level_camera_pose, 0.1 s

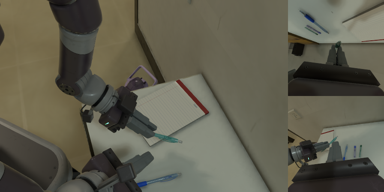R 11 559 253, 62 48 62, 61 20 -77, 0. L 24 649 373, 76 60 -24, 31 -1 95, 8. Camera 751, 1 80 59, 100 -2 0
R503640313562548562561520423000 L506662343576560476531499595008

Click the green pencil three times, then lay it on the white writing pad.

R511647321556551565571511430000 L497660349573558466542500591000
